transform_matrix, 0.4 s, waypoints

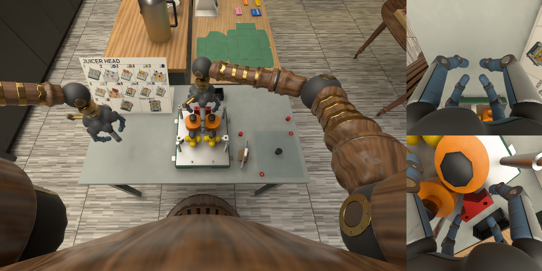R 640 7 89, -1 0 -100, 100 3 -1, 177, tips 0 -134 165, 59 0 184, 0 62 179, -60 -1 184. L 477 420 129, 0 0 -100, 71 70 0, 42, tips 0 31 178, 31 0 179, 0 -31 179, -31 0 179. Base. Head 0 64. Camera 99 3 891, 44 0 -90, 0 -100 0
right matrix: -0.028 1.000 -0.008 0.640 1.000 0.028 -0.002 0.007 -0.001 -0.009 -1.000 0.089; gripper: 0.177; thumb: 0.000 -0.134 0.165; index: 0.059 0.000 0.184; middle: 0.000 0.062 0.179; ring: -0.060 -0.001 0.184
left matrix: -0.702 0.712 -0.001 0.477 0.712 0.702 -0.001 0.420 0.000 -0.001 -1.000 0.129; gripper: 0.042; thumb: 0.000 0.031 0.178; index: 0.031 0.000 0.179; middle: 0.000 -0.031 0.179; ring: -0.031 0.000 0.179
base: 0.000 0.000 0.000
head: 0.001 1.116

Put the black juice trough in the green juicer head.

right matrix: -0.016 1.000 -0.004 0.640 1.000 0.016 -0.007 0.007 -0.007 -0.004 -1.000 0.089; gripper: 0.184; thumb: 0.000 -0.141 0.161; index: 0.066 0.000 0.181; ring: -0.065 -0.001 0.181
left matrix: -0.707 0.707 0.000 0.477 0.707 0.707 0.003 0.420 0.002 0.002 -1.000 0.128; thumb: 0.000 0.030 0.178; index: 0.030 0.000 0.179
